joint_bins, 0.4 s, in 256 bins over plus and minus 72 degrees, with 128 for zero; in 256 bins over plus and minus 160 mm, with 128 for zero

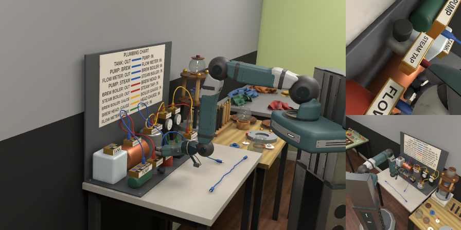R joints 37 76 104 -81 -83, 521 -383 91, 26 -94 -21, 96 27 0, 16, tips 17 24 107, 17 68 107, 7 43 74. Torso joints 779. Base. Camera 966 1375 777, -26 -93 -27, -97 26 6

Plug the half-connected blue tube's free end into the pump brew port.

127 127 130 126 128 37 127 129 128 128 128 128 128 128 128 128 128 128 128
